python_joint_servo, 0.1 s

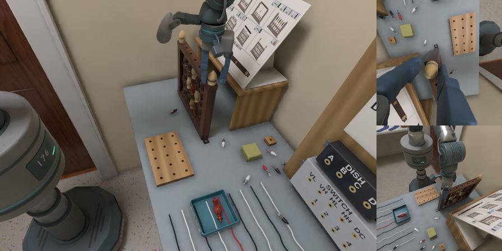R joints -12 45 69 0 66 -67, 695 136 293, 0 0 -100, -98 20 0, 40. Torso joints 269. Camera 591 -421 690, 6 67 -74, 100 -6 4
arm.servo_j([-0.201, 0.779, 1.199, 0.003, 1.158, -1.171])
arm.gripper.move(0.040)
torso.move(0.269)

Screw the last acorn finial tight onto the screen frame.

arm.servo_j([-0.193, 0.784, 1.190, -0.006, 1.170, -1.590])
